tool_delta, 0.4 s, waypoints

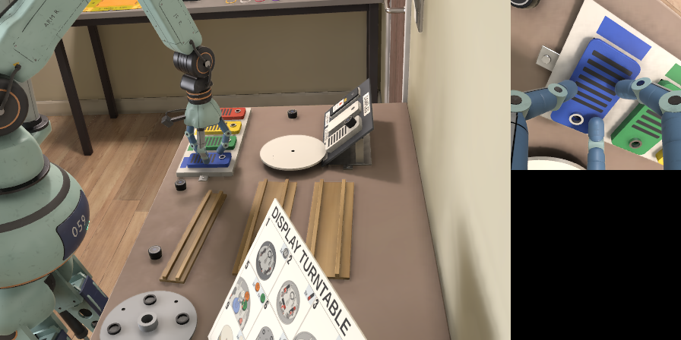R -193 764 1330, 0 100 0, 13 0 99, 44, tips 0 -30 146, 26 15 146, -26 15 146. Base. Camera 803, -5 53 85, 100 10 0

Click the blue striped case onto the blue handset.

R500500519500500500483t500509498i490494497m509494497
